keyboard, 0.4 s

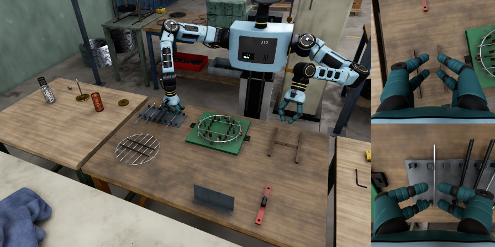R -117 831 1152, 0 100 0, -91 0 41, 14, tips 19 -15 109, 19 15 109, -19 15 109, -19 -15 109. L 411 706 902, -30 85 -43, -82 0 57, 14, tips 19 15 131, 19 -15 131, -19 -15 131, -19 15 131. Base. Camera 871, -3 61 79, 100 6 0

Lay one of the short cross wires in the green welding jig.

R> a2 f31 w1 i1 L> x1
